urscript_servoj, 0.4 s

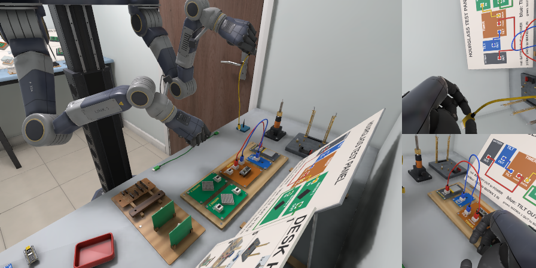R joints 16 38 -53 87 40 -67 23, 504 56 108, -18 34 -92, 89 45 0, 15, tips 17 26 106, 17 68 108, 6 44 74, -10 40 66, -22 39 59. L joints 5 43 -2 117 -13 -97 -58, 534 312 351, 40 71 -59, -89 46 -5, 2, tips 18 -34 107, 18 -58 108, 6 -45 62, -10 -43 55, -22 -42 51. Torso joints 604. Base. Camera 913 -362 491, -57 63 -53, 74 68 1
servoj([0.2748, 0.6633, -0.9315, 1.5187, 0.7011, -1.1761, 0.3966]) # right
rq_move(216) # right
set_thumb([0.017, 0.026, 0.106]) # right
set_index([0.017, 0.068, 0.108]) # right
set_middle([0.006, 0.044, 0.074]) # right
set_ring([-0.010, 0.040, 0.066]) # right
set_little([-0.022, 0.039, 0.059]) # right
servoj([0.0860, 0.7468, -0.0263, 2.0481, -0.2230, -1.6922, -1.0185]) # left
rq_move(249) # left
set_thumb([0.018, -0.034, 0.107]) # left
set_index([0.018, -0.058, 0.108]) # left
set_middle([0.006, -0.045, 0.062]) # left
set_ring([-0.010, -0.043, 0.055]) # left
set_little([-0.022, -0.042, 0.051]) # left
set_torso([0.604])
set_base([0.000, 0.000, 0.0000])

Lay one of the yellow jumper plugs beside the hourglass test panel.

servoj([0.0105, 0.8947, -0.8716, 1.0780, 1.0457, -1.0819, 0.0090]) # right
rq_move(215) # right
set_index([0.017, 0.068, 0.107]) # right
set_little([-0.021, 0.039, 0.059]) # right
servoj([-0.0164, 0.7857, -0.1696, 2.0844, -0.3133, -1.7308, -1.0336]) # left
rq_move(255) # left
set_thumb([0.019, -0.045, 0.102]) # left
set_index([0.020, -0.049, 0.103]) # left
set_middle([0.006, -0.046, 0.062]) # left
set_ring([-0.010, -0.044, 0.055]) # left
set_little([-0.021, -0.041, 0.051]) # left
set_base([0.000, 0.000, 0.0003])
